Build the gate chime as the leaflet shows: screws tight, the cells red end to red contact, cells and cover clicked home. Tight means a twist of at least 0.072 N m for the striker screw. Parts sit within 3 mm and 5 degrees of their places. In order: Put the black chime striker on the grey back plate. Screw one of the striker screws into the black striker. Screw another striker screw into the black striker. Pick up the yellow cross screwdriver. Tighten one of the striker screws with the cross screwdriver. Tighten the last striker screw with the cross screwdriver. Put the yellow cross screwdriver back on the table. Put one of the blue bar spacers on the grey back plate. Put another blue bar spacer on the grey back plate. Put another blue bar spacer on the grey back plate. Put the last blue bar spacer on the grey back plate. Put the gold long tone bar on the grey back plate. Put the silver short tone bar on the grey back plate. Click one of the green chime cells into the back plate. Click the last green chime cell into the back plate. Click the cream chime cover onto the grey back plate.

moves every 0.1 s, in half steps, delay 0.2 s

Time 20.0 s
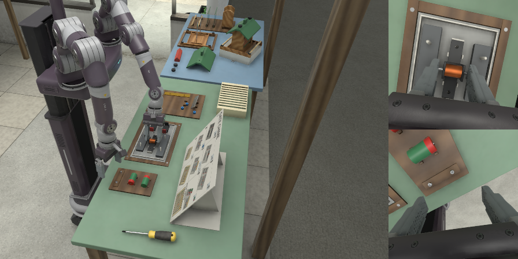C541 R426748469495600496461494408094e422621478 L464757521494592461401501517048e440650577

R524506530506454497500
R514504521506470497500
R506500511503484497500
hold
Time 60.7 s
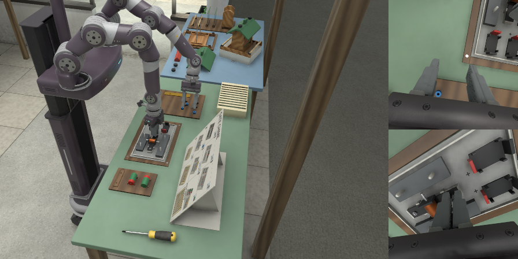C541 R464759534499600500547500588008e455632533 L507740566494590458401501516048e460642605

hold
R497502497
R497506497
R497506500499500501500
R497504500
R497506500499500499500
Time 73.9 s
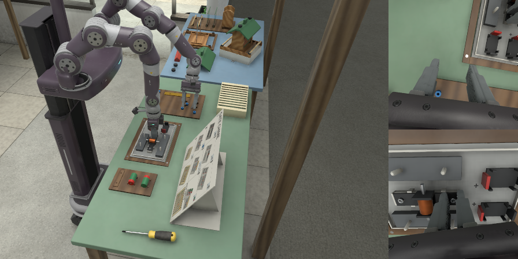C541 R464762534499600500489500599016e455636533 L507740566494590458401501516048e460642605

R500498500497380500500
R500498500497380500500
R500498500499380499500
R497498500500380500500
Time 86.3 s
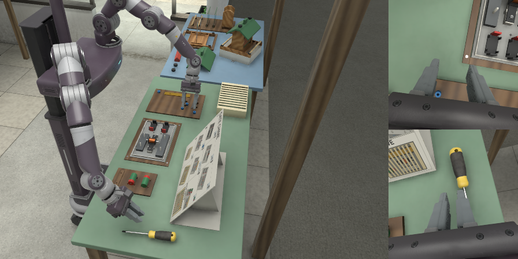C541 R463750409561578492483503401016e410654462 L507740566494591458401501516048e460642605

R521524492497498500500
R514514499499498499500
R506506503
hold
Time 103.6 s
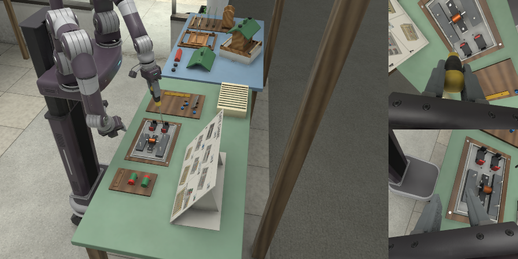C541 R428733510516578561591465522042e411620487 L468703540519598491442519579028e424606590

L499498499
L498500496501496501500
L496504486500484506500
L495510476501470511500
L492524476502452518500
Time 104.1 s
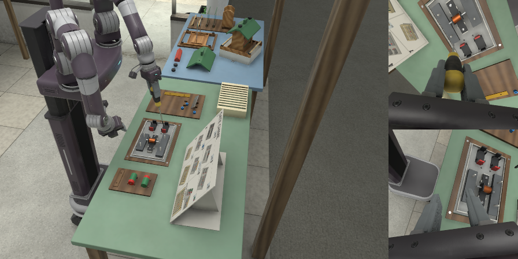C541 R428733510516578561591465522042e411620487 L468704539518598492440518578028e425606590

L491540481503438524500
L492548488501440523500
L494546497501452517500
L494536503500472508500
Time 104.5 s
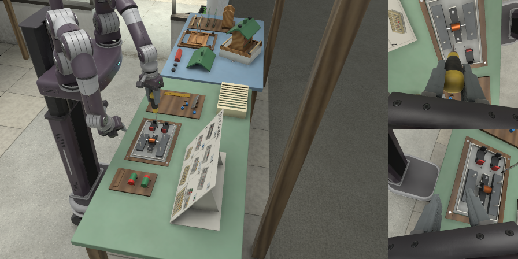C541 R428733510516578561591465522042e411620487 L466710533506600499414505550028e430612582

L497524503
L497512503
L497506503
hold
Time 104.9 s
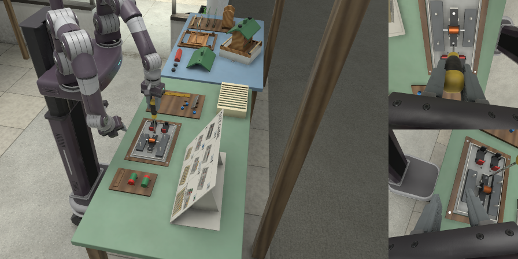C541 R428733510516578561591465522042e411620488 L466718533500600500406500534028e434618578

hold
L500498503
hold
hold
L496502502499500499500
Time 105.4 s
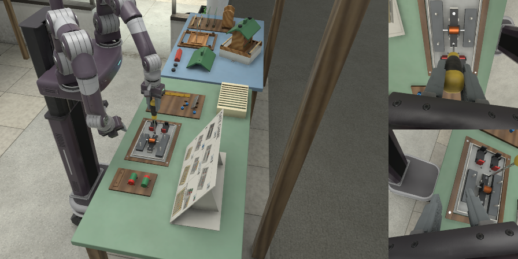C541 R428733510516578561591465522042e411620488 L466718533500600500406500535028e434618578

L493508502498500496500
L494510503
L496510504
L497510503
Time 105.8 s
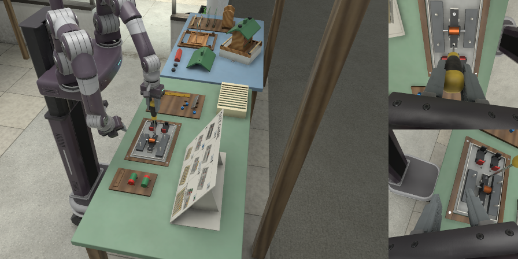C541 R428733510516578561591465522042e411620488 L465720533502600499406502534028e433619578

L499508501500506500500
L499504501500542500500
L499504504499580501500
L499504504499600501500
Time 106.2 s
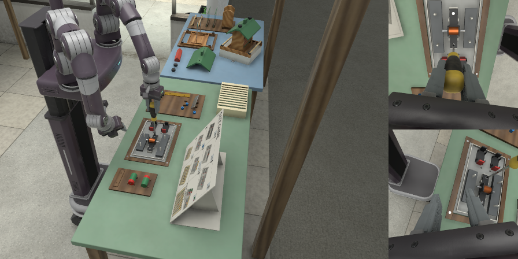C541 R428733510516578561591465522042e411620488 L465721533501600499408502539028e434619577

L500504503499604501500
L499502501499604501500
L497502503499602501500
Re501500499 L497502503499602501500e500508503
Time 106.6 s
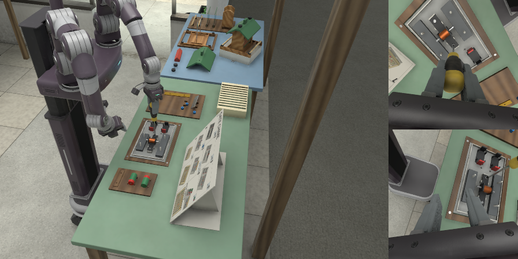C541 R428733510516578561591465522042e411620487 L465722533500600499457501590028e434619577

L499502501499604501500
L499502501499604501500
L499502501499602501500
L499502501499602501500
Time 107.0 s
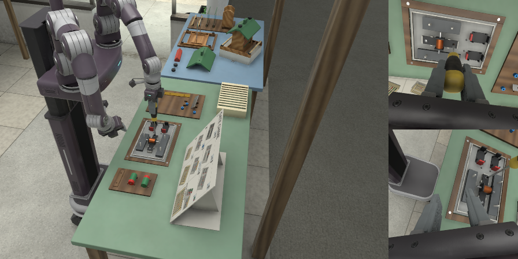C541 R428733510516578561591465522042e411620487 L465722533499600499530501595028e434620577

L497502503499604501500
L497502503499604501500
L499502501499604501500
L499502501500604503500
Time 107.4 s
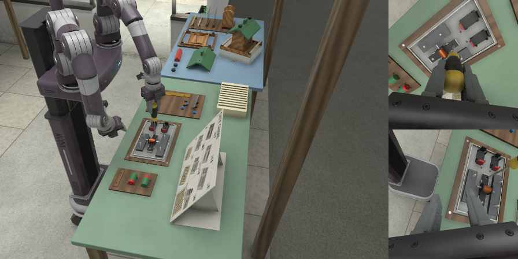C541 R428733510516578561591465522042e411620487 L465722533499600500587501549028e435620577

L499502501500602503500
L497502503499602501500
L497502503499600501500
L497502503499584501500
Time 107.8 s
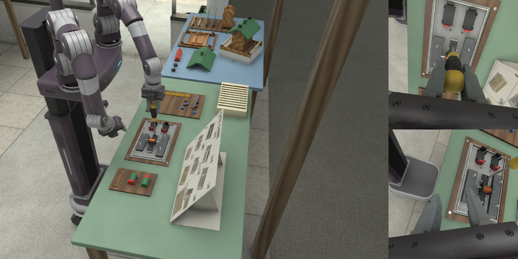C541 R428733510516578561591465522042e411620487 L466722533499600502597502476028e435620576

L497502503499566501500
L497502503499556501500
L497502503501550501500
L497502503501534501500
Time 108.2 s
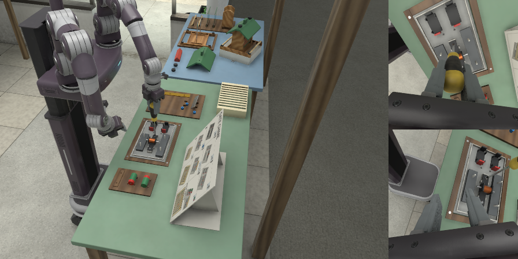C541 R428733510516578561591465522042e411620487 L466722533500600501570501428028e435620576

hold
Le495508506
hold
hold
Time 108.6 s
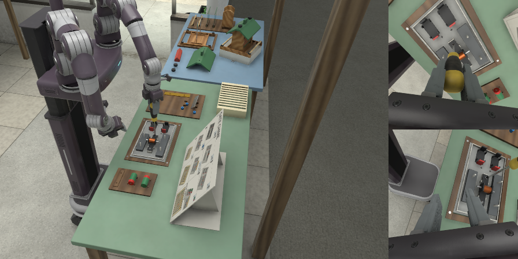C541 R428733510516578561591465522042e411620487 L466722533500600502555502417028e435620575

L497502503500526500500
L497504503500550500500
L497504503500556500500
L497504503500552500500
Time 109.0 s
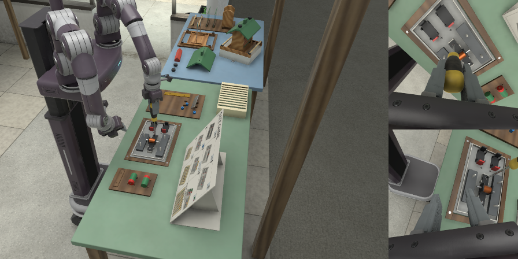C541 R428733510516578561591465522042e411620487 L466722533500600502546502411028e435621576

L497504503501538501500
L497504503501524501500
hold
hold
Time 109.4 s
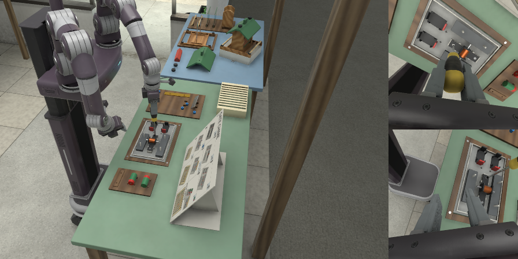C541 R428733510516578561591465522042e411620487 L466722533501600502518502402029e434620576

L497500506499498501500
L497494506499490501500
L497490503
L496486502501494501500
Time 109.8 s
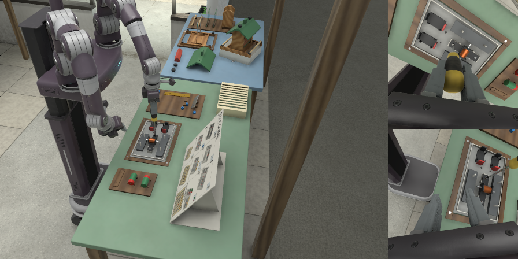C541 R428733510516578561591465522042e411620487 L466722533501600501518501402028e434620576

L497474500501486501500
L499462499500470500500
Re499500501 L498462496500440500500e499474499
L495472493500410500500
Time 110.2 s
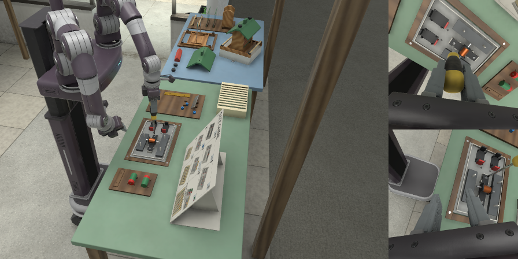C541 R428733510516578561591465522042e411620487 L465718533500600502527502404028e434619576

L495480487500396500500
L495486485500394500500
L495486485501394501500
L495490485501392501500
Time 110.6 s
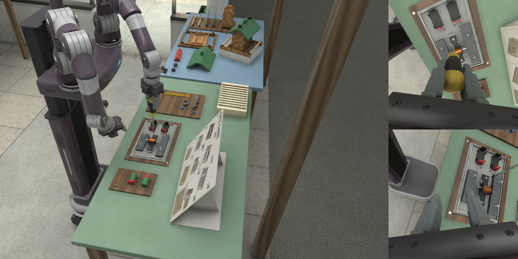C541 R428733510516578561591465522042e411620488 L465712530498600501580502440028e434615576

L495492485500392500500
L496492483500394500500
L495494482500394500500
L494496483500392500500
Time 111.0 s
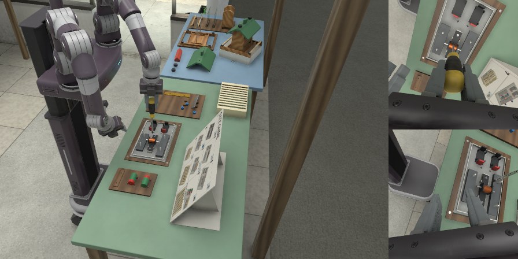C541 R428733510516578561591465522042e411620488 L464711526497600500599503515028e434615575

L495496482500392500500
L495496482500392500500
L495498485500392500500
L495498485500392500500
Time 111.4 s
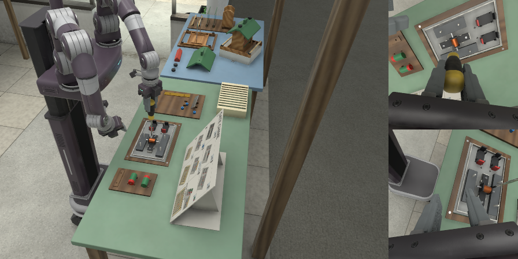C541 R428733510516578561591465522042e411620488 L463710522497600498559503581028e434615573

L496498483500394500500
L496498483500394500500
L496500483500392500500
L496500483500392500500
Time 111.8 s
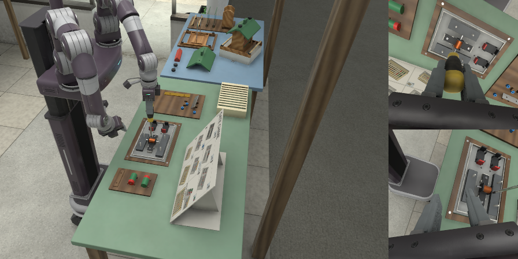C541 R428733510516578561591465522042e411620488 L463710518499600497484503599028e433616571

L495504485500392500500
L495504485500394500500
L495514485501394501500
L495522487503400500500
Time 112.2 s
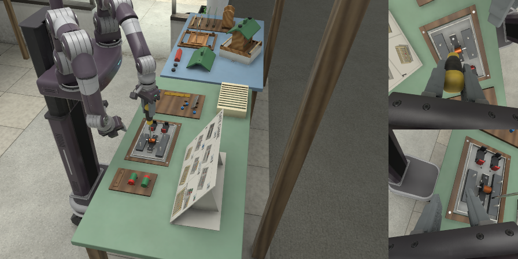C541 R428733510516578561591465522042e411620488 L462711514501600498418502557028e433618568

L497528492501434499500
L497528497499472499500
L497520503
L499510504
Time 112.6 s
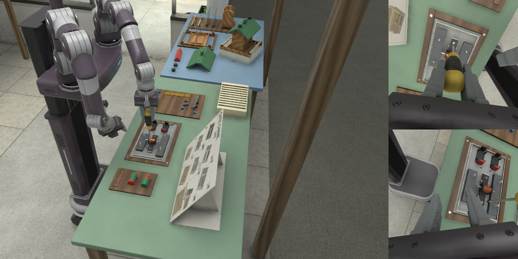C541 R428733510516578561591465522042e411620488 L462716511501600500400501503028e433622564

hold
hold
hold
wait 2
L496496502
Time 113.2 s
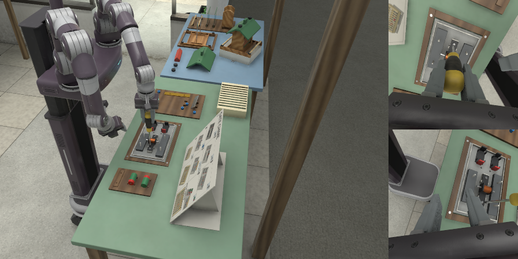C541 R428733510516578561591465522042e411620488 L462719511501600499400501502028e433624564

L496496502500498500500
hold
hold
L496504504
L496508504
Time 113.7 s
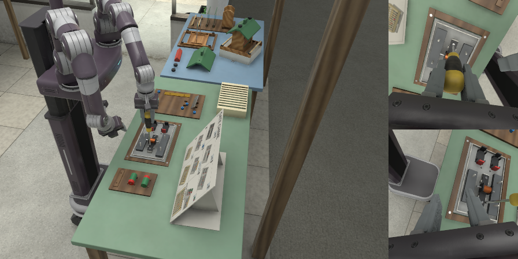C541 R428733510516578561591465522042e411620488 L461718511501600499400501501028e433624564

L496510504
L497508503
L497508503
L499506501501508499500
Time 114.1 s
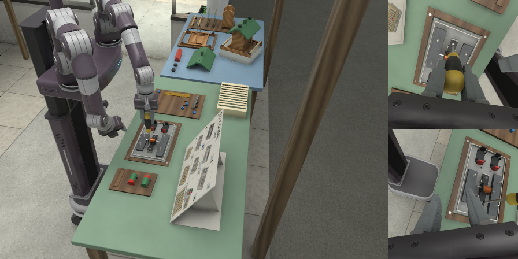C541 R428733510516578561591465522042e411620488 L461720511501600499400501501028e433625563

L497506503500544500500
L499506504500584500500
L499506504499604501500
L500504503499608501500
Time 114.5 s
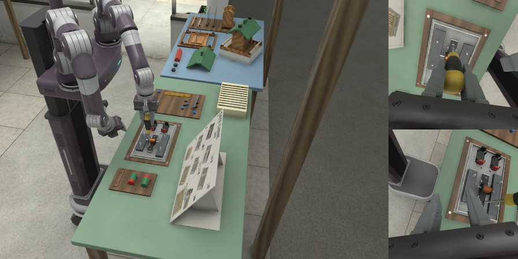C541 R428733510516578561591465522042e411620488 L461721511502600499401502514028e433625563

L500504503499608501500
L497502503500608500500
L497502503500610500500
L500502503499610501500
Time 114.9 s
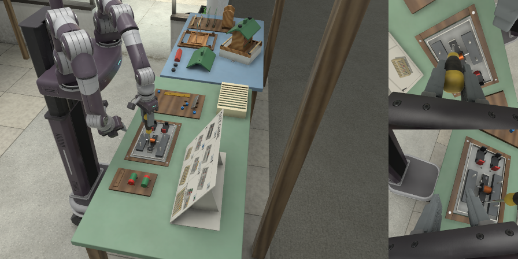C541 R428733510516578561591465522042e411620488 L461721512500600498439501579028e434625563

L500502503499608501500
L499502501499608501500
L499502501499608501500
L499502501499608501500
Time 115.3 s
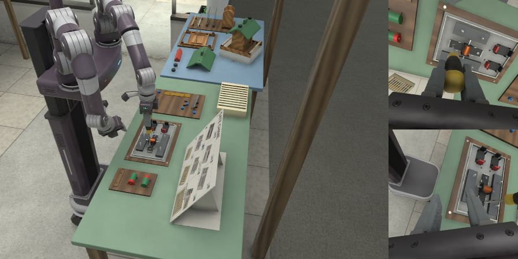C541 R428733510516578561591465522042e411620488 L461722512499600499514501599028e434626563

L499502501499608501500
L497502503499610501500
L497502503499610501500
L497502503499608501500
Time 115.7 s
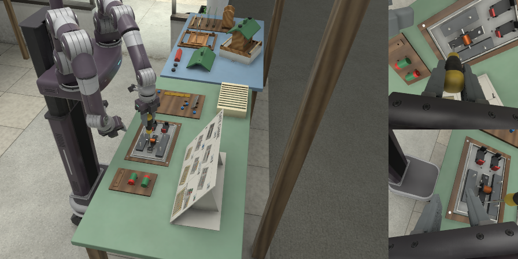C541 R428733510516578561591465522042e411620488 L461722512499600501580501560028e435626562

L497502503500608503500
L496502502500606503500
L496502502500588503500
L497502503499570501500
